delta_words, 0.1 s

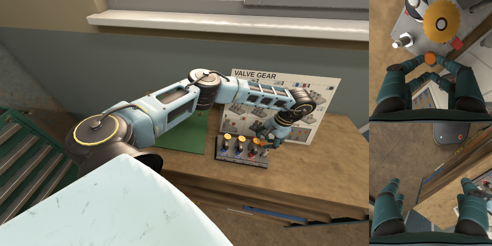R 416 259 -78, 0 100 0, -63 0 78, 112, tips 19 -66 131, 19 66 131, -19 66 131, -19 -66 131. L 350 501 315, 0 100 0, -48 0 87, 18, tips 19 17 130, 19 -17 131, -19 -6 127, -19 5 127. Base. Head 51 50. Camera 563, 0 77 64, 100 0 0

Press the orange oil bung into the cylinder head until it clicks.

R right 0 L down 3 tipaway 0 close 15t500486495i500522491m500509495r500490495 B500500500
